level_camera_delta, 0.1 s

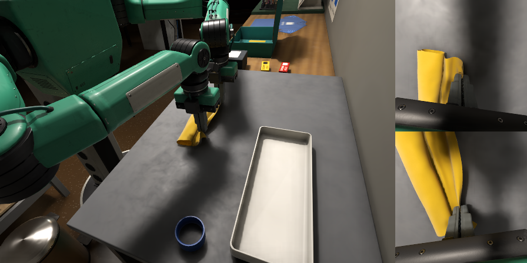R -24 382 467, 5 100 -2, 92 -5 -39, 2. L 41 382 615, 4 100 -2, 92 -5 -38, 2. Camera 417, -6 65 76, 100 10 0

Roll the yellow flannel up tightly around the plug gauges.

R482489508497500494498 L481490508498500494504
